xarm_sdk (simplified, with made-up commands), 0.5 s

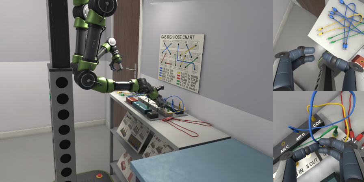R 508 -186 912, 66 -18 -73, -48 -85 -23, 0, tips 0 -7 129, 12 10 130, -12 5 130. L 355 337 1060, 10 33 -94, 49 -84 -24, 17, tips 0 17 129, 12 -16 131, -12 -16 131. Base. Camera -230 -1314 1334, 41 88 -24, 91 -42 3
right.set_servo_cartesian([507.5, -185.6, 911.9, -162.2, -40.1, -41.3])
right.set_gripper_position(0)
right.move_thumb(0.0, -7.4, 129.0)
right.move_index(11.5, 9.9, 130.4)
right.move_middle(-11.5, 4.7, 130.0)
left.set_servo_cartesian([355.3, 337.1, 1060.1, -165.4, -14.2, 26.4])
left.set_gripper_position(112)
left.move_thumb(0.0, 17.4, 129.4)
left.move_index(11.5, -16.3, 130.7)
left.move_middle(-11.5, -16.2, 130.8)
base.move(0.0, 0.0, 0.0)

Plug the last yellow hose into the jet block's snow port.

right.set_servo_cartesian([504.4, -188.4, 899.3, -162.3, -40.0, -41.3])
right.move_thumb(0.0, 0.8, 124.3)
right.move_index(11.5, 0.0, 126.7)
right.move_middle(-11.5, 1.7, 127.0)
left.set_servo_cartesian([354.9, 337.3, 1060.2, -165.4, -14.2, 26.4])
left.move_thumb(0.0, 17.6, 129.5)
left.move_index(11.5, -16.6, 130.9)
left.move_middle(-11.5, -16.5, 130.9)
base.move(0.0, 0.1, 0.0)
